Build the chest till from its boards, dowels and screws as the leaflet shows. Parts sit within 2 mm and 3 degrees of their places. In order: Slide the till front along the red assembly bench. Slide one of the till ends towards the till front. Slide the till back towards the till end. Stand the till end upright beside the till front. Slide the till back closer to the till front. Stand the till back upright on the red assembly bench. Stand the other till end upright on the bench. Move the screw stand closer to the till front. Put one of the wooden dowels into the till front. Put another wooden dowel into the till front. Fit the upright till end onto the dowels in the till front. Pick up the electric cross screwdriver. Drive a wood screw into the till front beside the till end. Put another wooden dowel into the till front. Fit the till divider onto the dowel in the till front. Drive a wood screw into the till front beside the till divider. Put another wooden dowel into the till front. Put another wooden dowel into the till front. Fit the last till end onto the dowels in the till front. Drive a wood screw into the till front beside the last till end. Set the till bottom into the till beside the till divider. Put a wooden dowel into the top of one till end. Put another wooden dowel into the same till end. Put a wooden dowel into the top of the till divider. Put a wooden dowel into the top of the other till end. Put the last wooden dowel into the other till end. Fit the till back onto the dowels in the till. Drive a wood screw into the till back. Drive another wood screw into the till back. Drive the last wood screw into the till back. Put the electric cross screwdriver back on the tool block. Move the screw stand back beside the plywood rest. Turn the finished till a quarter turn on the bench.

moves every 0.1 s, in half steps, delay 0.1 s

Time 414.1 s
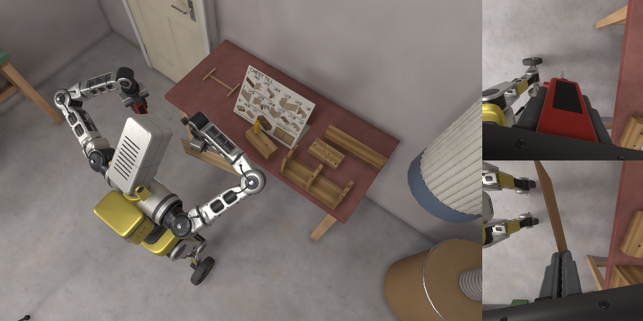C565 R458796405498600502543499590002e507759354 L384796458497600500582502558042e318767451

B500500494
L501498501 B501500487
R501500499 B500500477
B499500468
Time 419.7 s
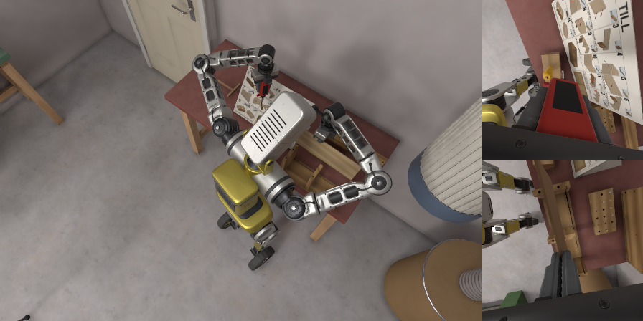C565 R581796416498600503564499577002e616759354 L523796486497600500594502535042e457767495

R512540515
R519568526500498500500
R522586533
R516572527500498500500
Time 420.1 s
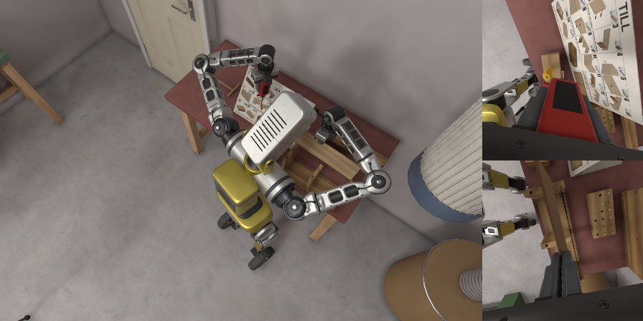C565 R584808421498600503563499578002e617764355 L523796486497600500594502535042e457767495

R510544518
R504522509500500500500
R501508503
hold
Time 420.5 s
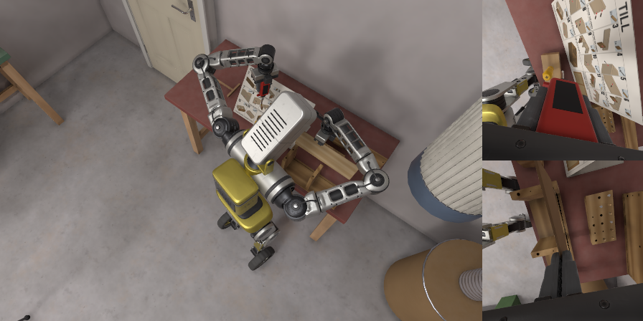C565 R586817424498600502563500578002e618770358 L523796486497600500594502535042e457767495

hold
R502506494502500501500
R505512489502500504500
R504516490
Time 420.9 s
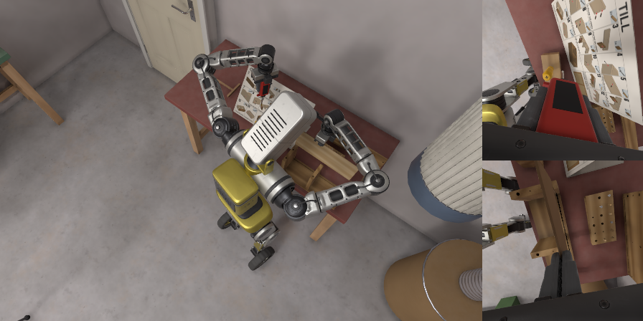C565 R587818423496600503563500578002e619771356 L522796486497600500594502535042e457767495

R500516496
R501512498
R504508498
R506504494
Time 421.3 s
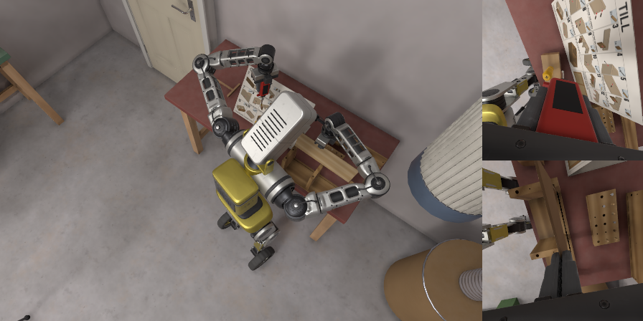C565 R587821423496600503563500578002e620773356 L523796486497600500594502535042e457767495

R506500494
R506498499
R505500503
R505500503
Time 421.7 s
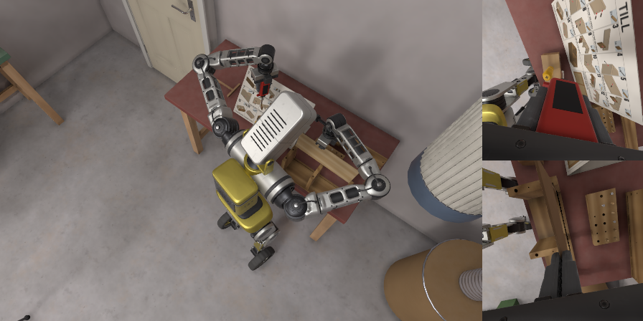C565 R588821422495600504563500578002e620773355 L522796486497600500594502535042e457767495

R505500503
hold
hold
R498498499
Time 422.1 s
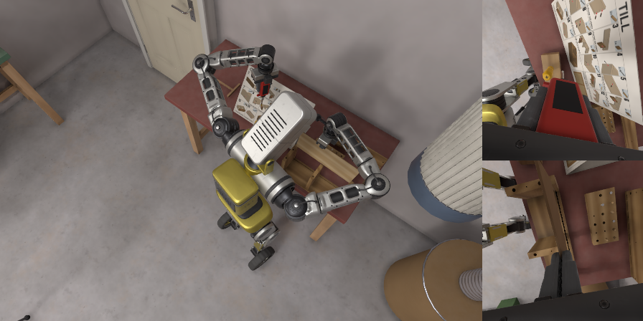C565 R589822423495600503563500578002e620773355 L523796486497600500594502535042e457767495

R497498498
R495498497
R496500495
hold
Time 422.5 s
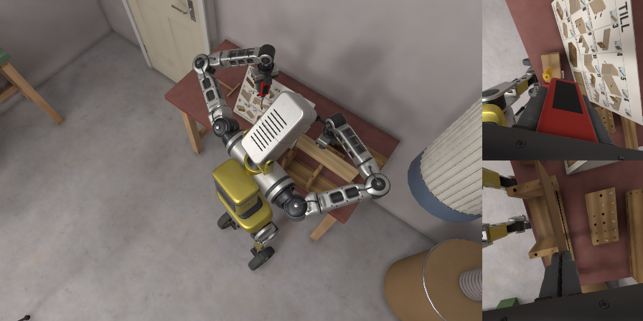C565 R588821422496600503563500578002e620773355 L523796486497600500594502535042e457767495

R501500498
R504500498
R507500497
R505500496
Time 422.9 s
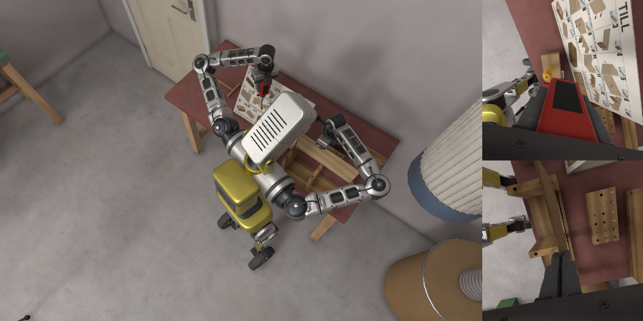C565 R589822422496600503563500578002e620773354 L523796486497600500594502535042e457767495

R502502497498500499500
R498504499498500496500
R497504501
R497502501498500496500
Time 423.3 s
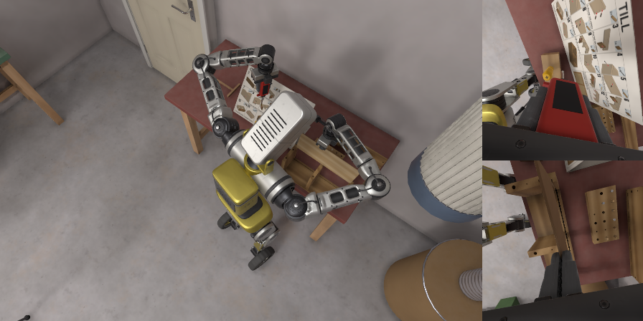C565 R589822422497600503563500578002e620773355 L522796486497600500594502535042e457767495

hold
R500500500
R502500501498502499500
R502502501
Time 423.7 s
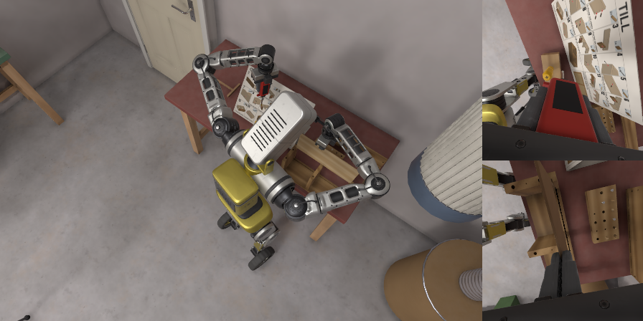C565 R589823422498600502563500578002e620773356 L523796486497600500594502535042e457767495

hold
R500502500498500499500
R499502497
R499502497499498497500
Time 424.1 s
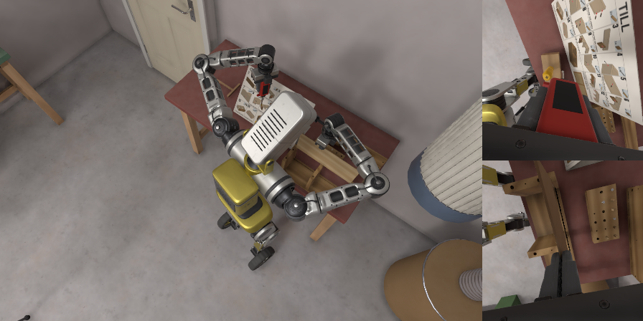C565 R589823422498600501563500578002e620773356 L523796486497600500594502535042e457767495

R498500499
R500500500498500499500
hold
hold
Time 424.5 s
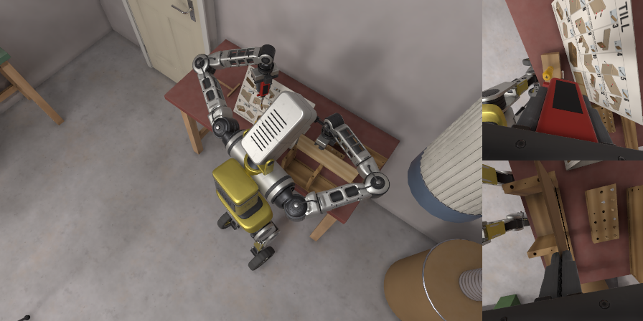C565 R588823422499600501563500578002e620773356 L523796486497600500594502535042e457767495

hold
R500502500
R500504500
R499508502498500499500
R499510502
R497508501
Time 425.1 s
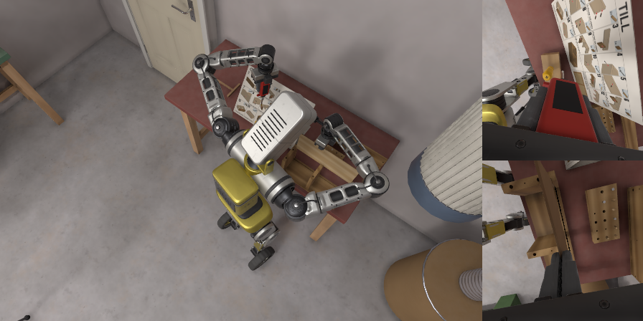C565 R588825423499600501563500578002e619774357 L523796486497600500594502535042e457767495

R498506499
hold
R500500500
hold
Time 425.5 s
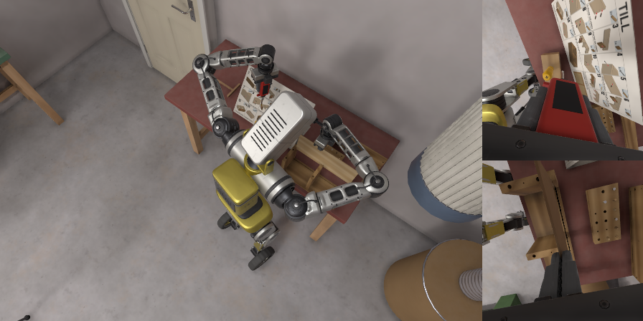C565 R588826423499600501563500578002e619774357 L523796486497600500594502535042e457767495

hold
R500504500
R500512500
R497524501e501502498
R497534501e501508503
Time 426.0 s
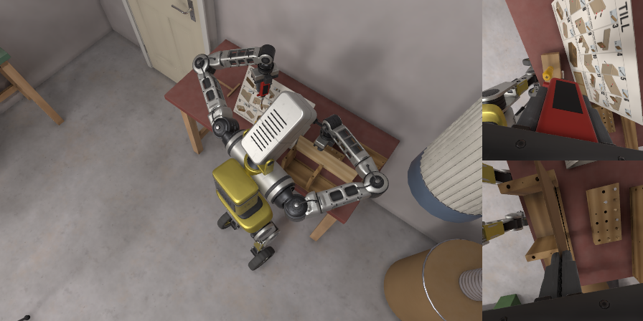C565 R588828423499600501563500578002e620775358 L523796486497600500594502535042e457767495

R497542501
R499552502
R500556500
R498556499
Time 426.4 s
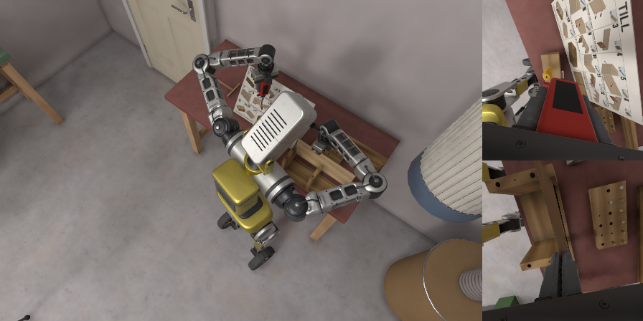C565 R588839423499600500563500578002e620779358 L523796486497600500594502535042e457767495

R498556499
R500556500
R500546500
R500536500
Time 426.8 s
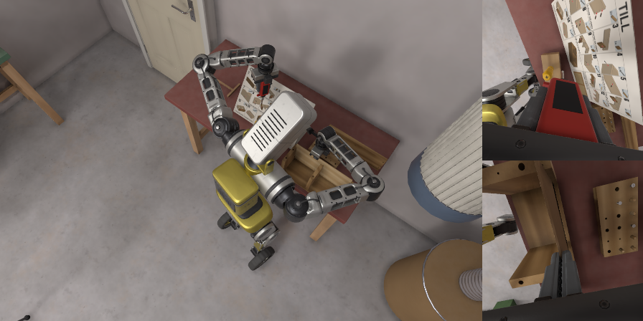C565 R588851423499600500563500578002e620785359 L523796486497600500594502535042e457767495

R500526500
R500518500
R500512500
R499506502
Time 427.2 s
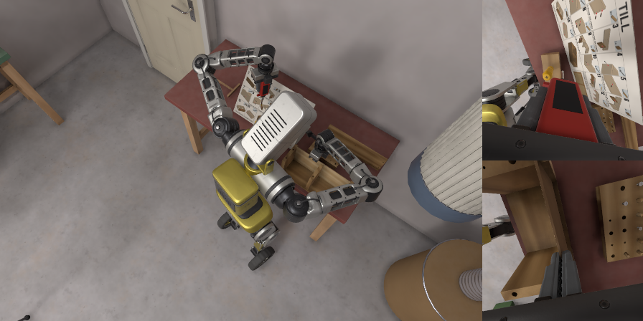C565 R588857423499600500563500578002e620789359 L523796486497600500594502535042e457767495

R499502502
hold
hold
R500500500
hold
R500498500
R500498500500500500516
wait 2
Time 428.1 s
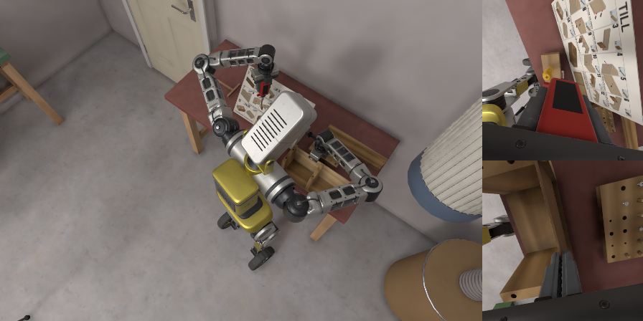C565 R588857423499600500563500578002e620789359 L523796486497600500594502535042e457767495

hold
R500496500
R500484500
R500472500
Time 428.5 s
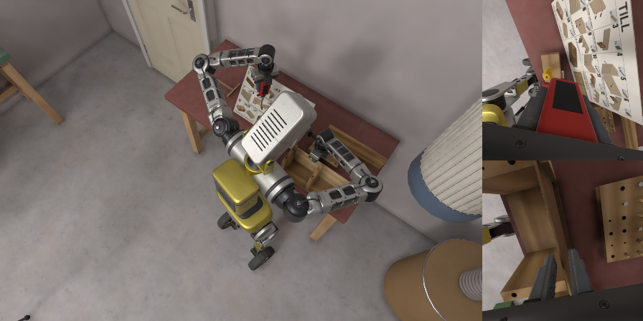C565 R588856423499600500563500578018e620789359 L523796486497600500594502535042e457767495

R501468498
R501468498
R500480500
hold
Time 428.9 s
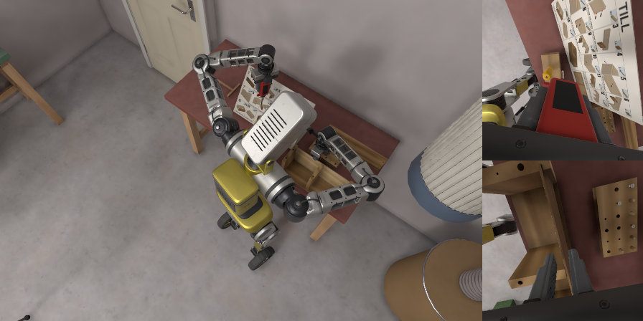C565 R588849423499600501563500578018e620786359 L523796486497600500594502535042e457767495

hold
R505494503501504498500
R510488506501512498500
R527498517500532500500
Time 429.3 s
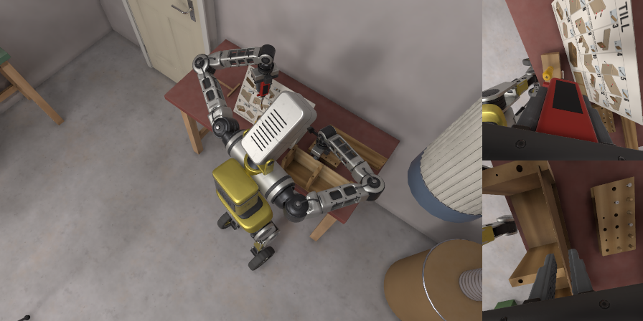C565 R589848424500600501565499576018e620785359 L523796486497600500594502535042e457767495

R544518528499552502500
R556538535499566502500
R564548538500574500500e493518522
R566554537501578498500
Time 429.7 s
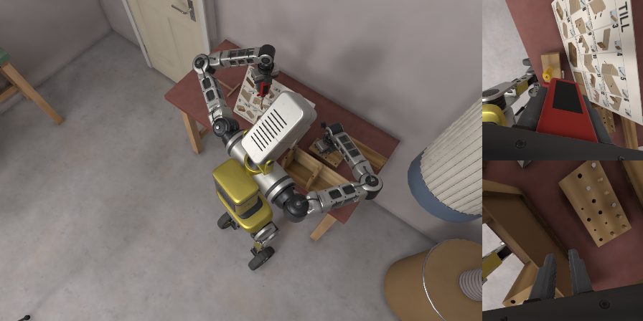C565 R599853430499600500590501543018e619787361 L523796486497600500594502535042e457767495

R566554537501578498500
R566554537500578500500
R564554538500578500500
R561552538499576497500
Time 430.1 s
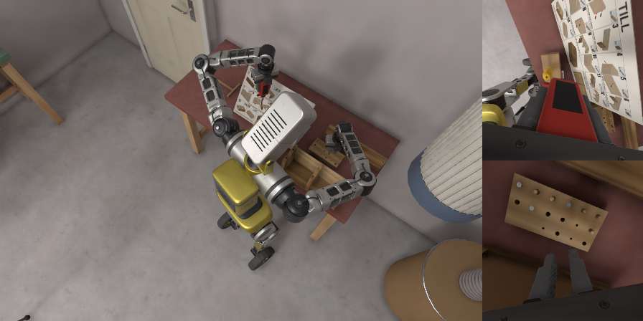C565 R614865438499600500599501484018e617793367 L523796486497600500594502535042e457768495

R558548539499570497500
R545536531501554498500
R528526520501536498500
R514512511501518498500
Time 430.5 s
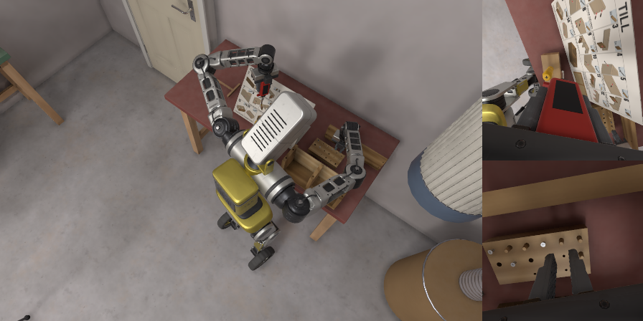C565 R625875446500600499579500438018e610801378 L523796486497600500594502535042e457768495

hold
R500500500
R501500498
hold
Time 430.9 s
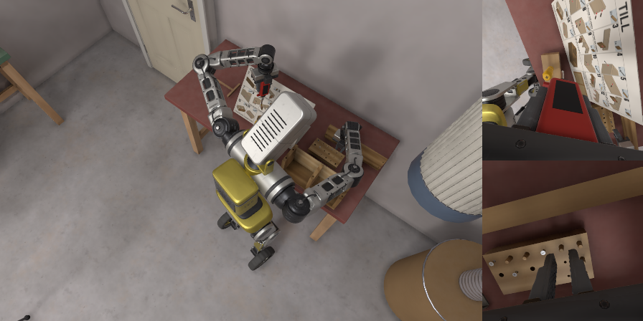C565 R625876446500600500577500437018e609802379 L523796486497600500594502535042e457768495

hold
R499508502
R499518502
R497528501
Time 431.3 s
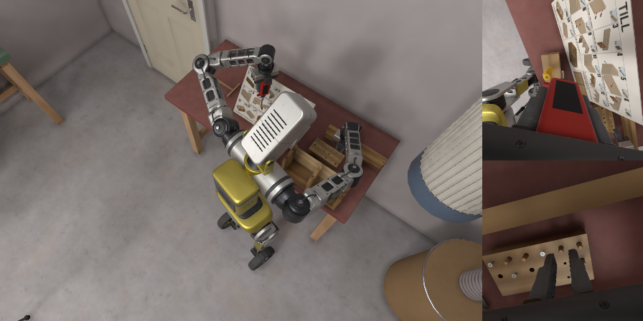C565 R625877447500600500577500437018e609802379 L523796486497600500594502535042e457768495

R497532501
R499530502
R500522500
R500514500
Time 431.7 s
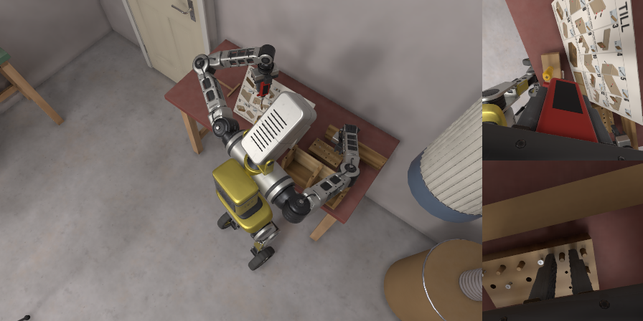C565 R625883447500600500578500437018e607806381 L523796486497600500594502535042e457768495

R500506500
hold
R500500500500500500482
hold
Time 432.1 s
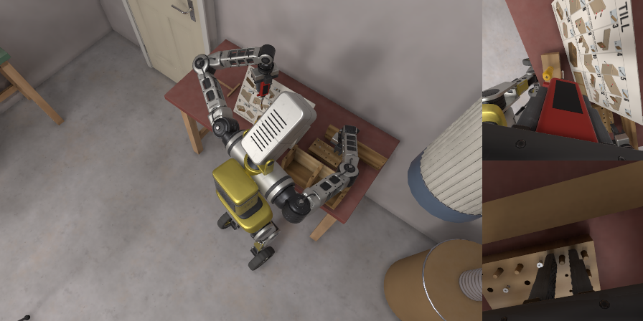C565 R625885447500600500578500437018e606807381 L523796486497600500594502535042e457768495

hold
hold
hold
hold
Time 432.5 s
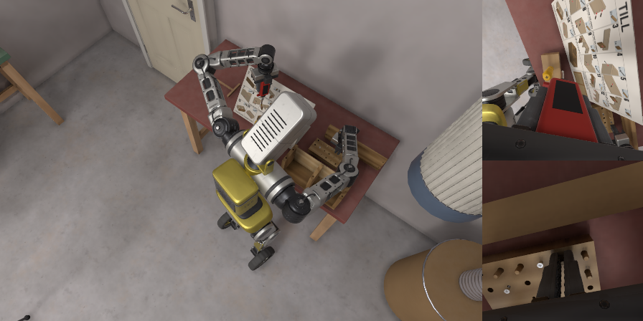C565 R625885447500600500578500437006e606807381 L523796486497600500594502535042e457768495

R500494500
R500484500
R497466498
R492450497
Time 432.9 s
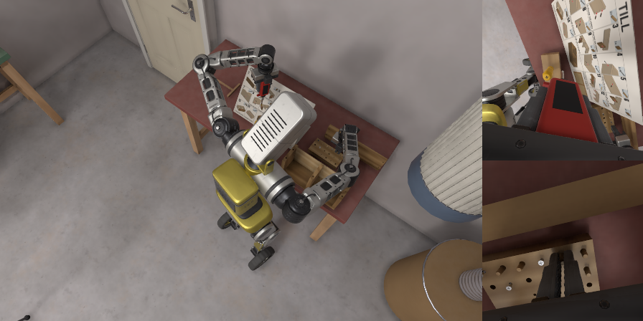C565 R625881447500600500578500437006e608804380 L523796486497600500594502535042e457768495

R481426497
R465404495
R453394492
R443396493
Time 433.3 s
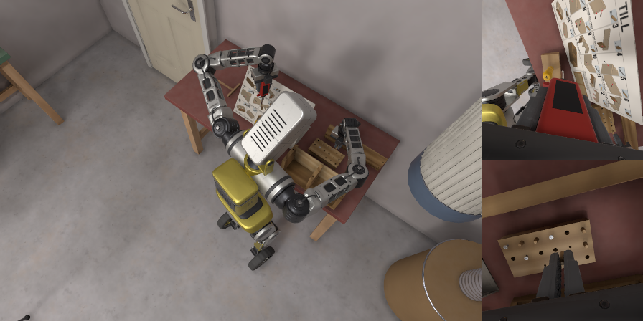C565 R620864446501600500578499437006e612797376 L523796486497600500594502535042e457768495

R434410492
R422428489
R403454486
R388480483
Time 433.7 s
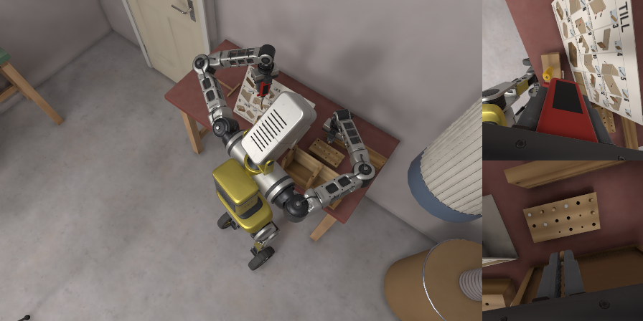C565 R600845443501600500578499437006e615785373 L523796486497600500594502535042e457768495

R379494482
R378498480
R382500480
R393500482
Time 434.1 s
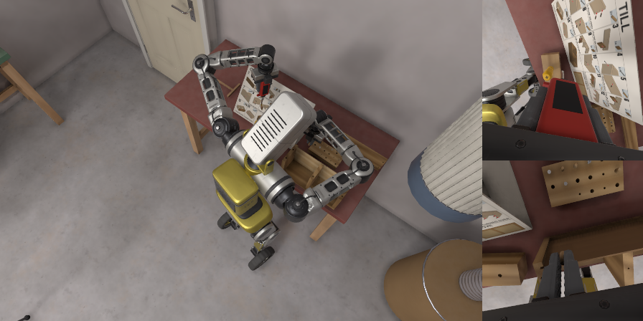C565 R574844439501600500577499437006e612784378 L523796486497600500594502535042e457768495

R422500489
R452500493
R476500497
R488500500
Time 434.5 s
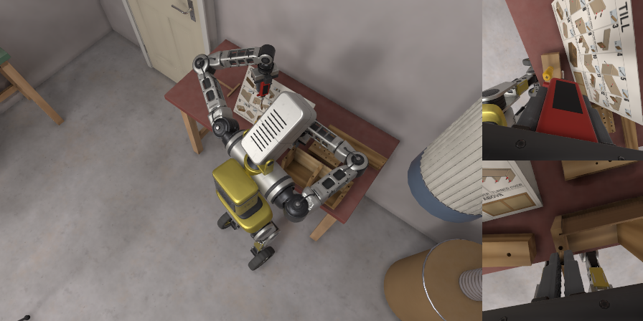C565 R562844437500600500577499437006e609784383 L523796486497600500594502535042e457768495

hold
R500500500500498500500
hold
hold
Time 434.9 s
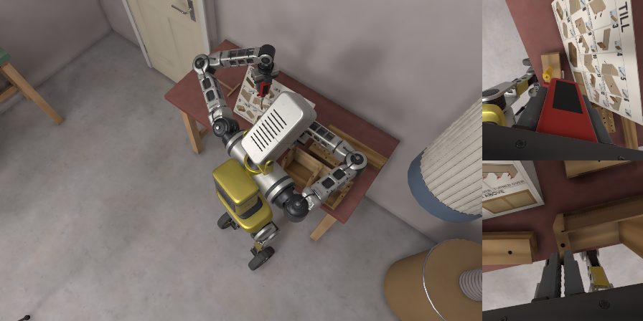C565 R561844437500600500578500437006e608784383 L523796486497600500594502535042e457768495

R500506500e500496500
R500514500
R500522500
R500528500502500501500
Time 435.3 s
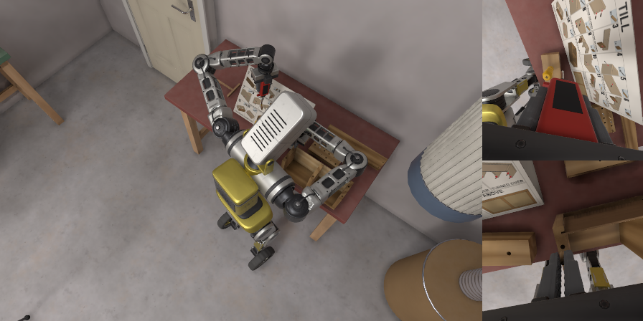C565 R561846437500600500578500438006e608784383 L523796486497600500594502535042e457767495

R500526500
R500522500
R500516500
R500508500
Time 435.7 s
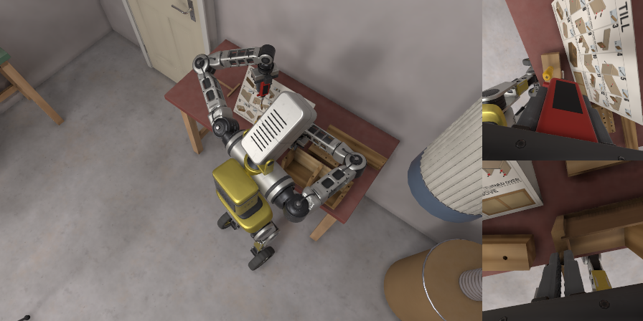C565 R561852437500600500578500437006e608787383 L523796486497600500594502535042e457767495

hold
R498506499
R500506500
hold
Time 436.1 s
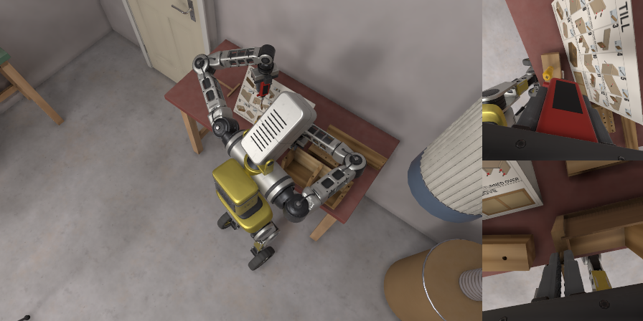C565 R561852437500600500578500438006e608787383 L522796486497600500594502535042e457767495

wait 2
R500504500
R500502500
R499502502500502500514
R499502502500502500510
R500500500500500500500
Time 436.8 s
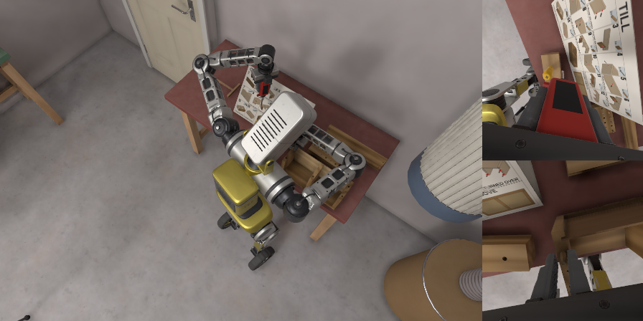C565 R561852437500600500578500437020e608787383 L523796486497600500594502535042e457768495

R500498500
hold
hold
R500500500500500500506
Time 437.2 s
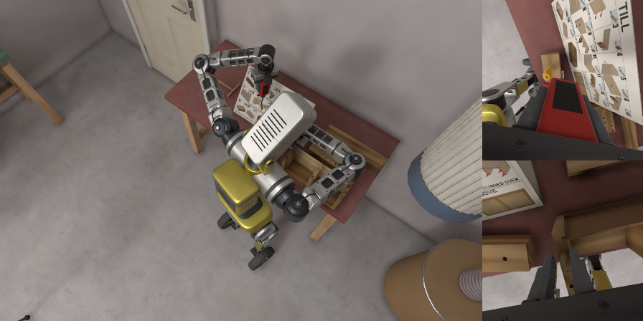C565 R561852437500600500578500437018e608787383 L523796486497600500594502535042e457767495

hold
R500498500
R500492500
R500484500
R501480498
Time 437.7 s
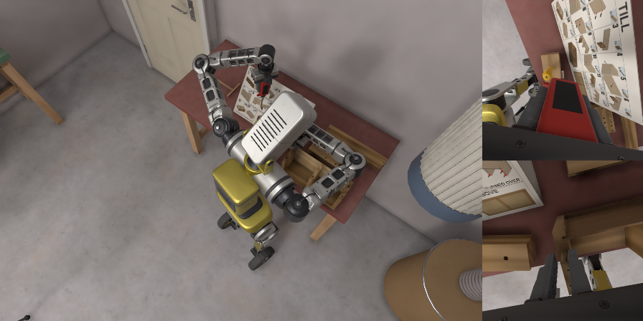C565 R561850437500600500578500437016e608786383 L523796486497600500594502535042e457767495

R501482498
R500490500
hold
hold
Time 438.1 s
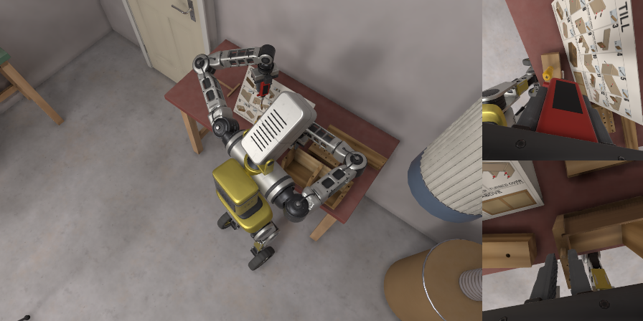C565 R561848437500600500578500437016e608785383 L523796486497600500594502535042e457767495

R500500500500500500484
hold
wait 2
R500502500
R500508500
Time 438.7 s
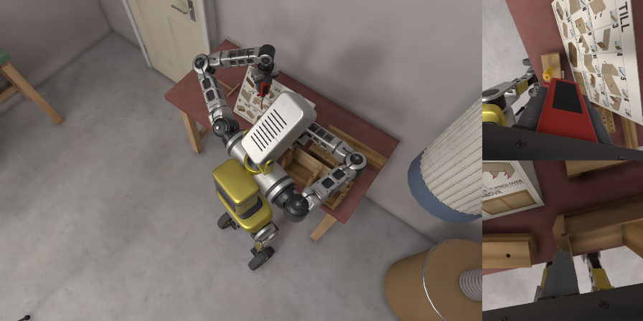C565 R561848437500600500578500437000e608785383 L523796486497600500594502535042e457767495

R500518500
R500526500
R500532500
R501538498
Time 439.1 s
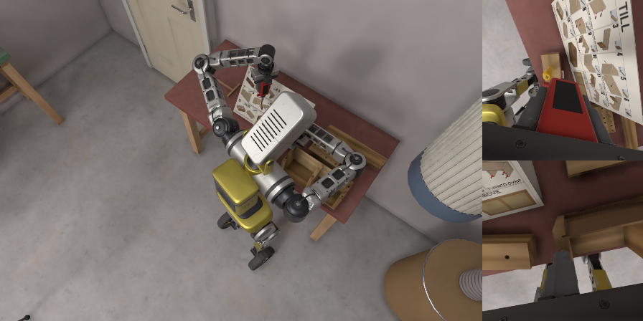C565 R561851438500600501578500437000e608787383 L522796486497600500594502535042e457767495

R501540498
R501540498
R501538498
hold
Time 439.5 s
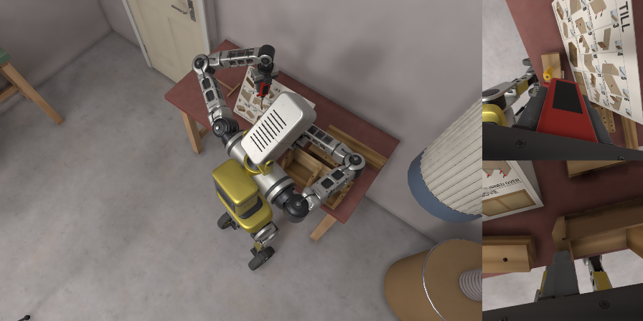C565 R561853438500600501578500437000e608788383 L522796485497600500594502535042e457767495

R501536498
hold
hold
R501528498
R501518498
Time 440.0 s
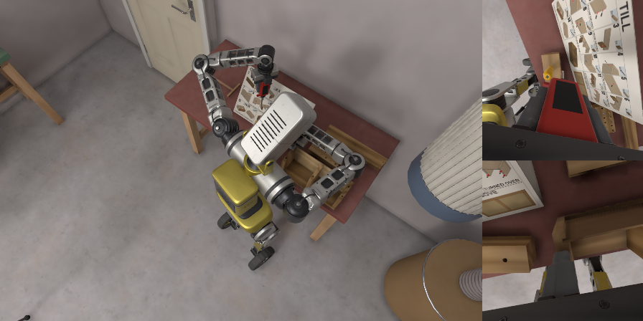C565 R561853438500600501578500437000e608788383 L522796485497600500594502535042e457768495

R498500499
R502482501
R523466512
R552466526500500500518
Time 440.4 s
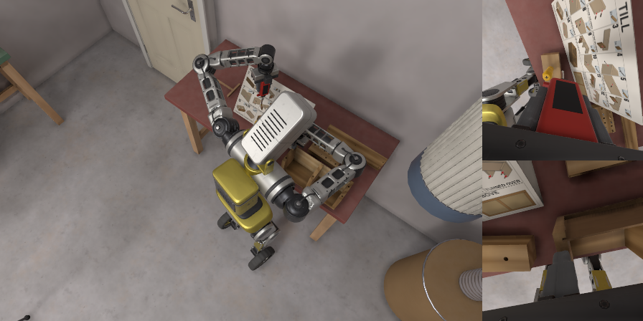C565 R562850438500600500578500437000e608787383 L522796486497600500594502535042e457768495

R578484542
R594506550
R585540545500502500500
R566574537
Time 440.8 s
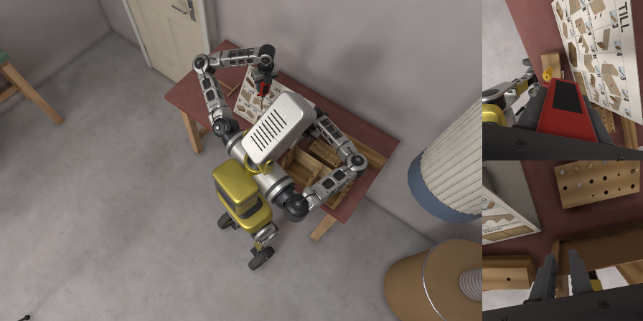C565 R582851449500600500577500437018e609788382 L523796486497600500594502535042e457767495

R551600532
R541610526
R530592516
R519564507
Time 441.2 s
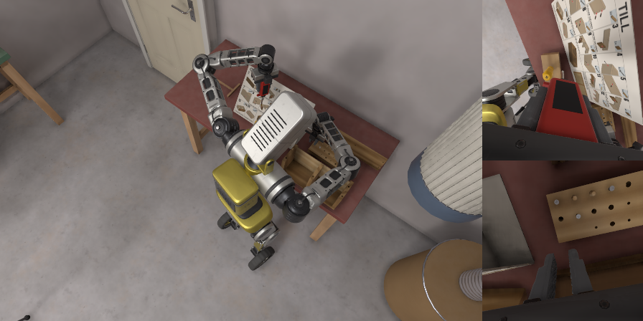C565 R591870454499600499577500436018e606797385 L523796486497600500594502535042e457767495

R508534503
hold
hold
hold
